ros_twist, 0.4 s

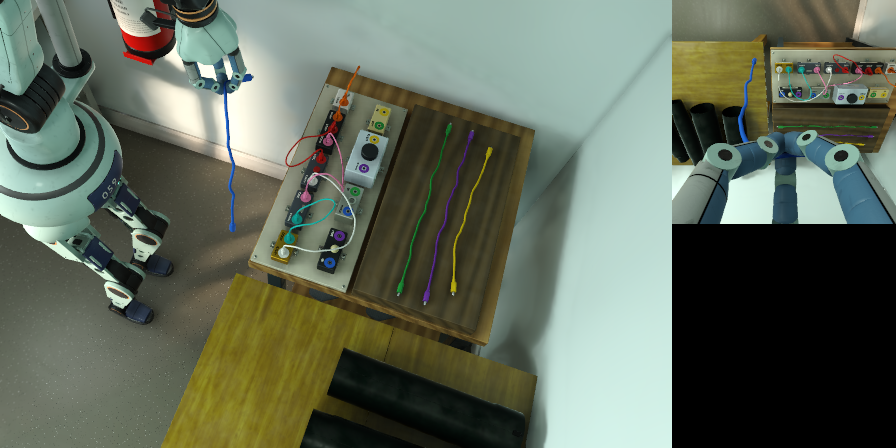R 438 2 1398, 14 1 -99, 49 87 8, 0, tips 0 -5 147, 5 3 147, -6 5 148. Base. Camera 746 -548 2196, -7 43 -90, 95 31 8

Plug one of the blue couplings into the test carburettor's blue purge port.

twist: {linear: {x: 0.000, y: 0.000, z: 0.000}, angular: {x: 0.00, y: 0.00, z: 0.00}}
gripper: {position: 0.030}
thumb: {thumb_x: 0.000, thumb_y: 0.000, thumb_z: 0.000}
index: {index_x: 0.000, index_y: 0.000, index_z: 0.000}
middle: {middle_x: 0.000, middle_y: 0.000, middle_z: 0.000}
cmd_vel: {linear: {x: 0.014, y: 0.012}, angular: {z: 0.000}}
